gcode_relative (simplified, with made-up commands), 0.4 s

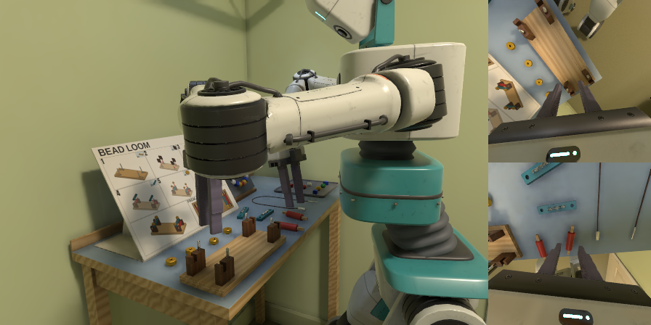R 263 -169 57, -17 11 -98, -52 -86 0, 43. L 402 191 116, 1 0 -100, -72 69 0, 43. Base. Camera 165 774 358, 26 -95 -18, -97 -26 -4

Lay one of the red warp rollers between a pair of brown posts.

T1 G91 G1 X-1.2 Y0.0 Z-2.1 A0.0 B0.3 C0.1 S43.2
T2 G91 G1 X-19.6 Y-8.0 Z5.7 A-0.1 B0.1 C-21.3 S43.5
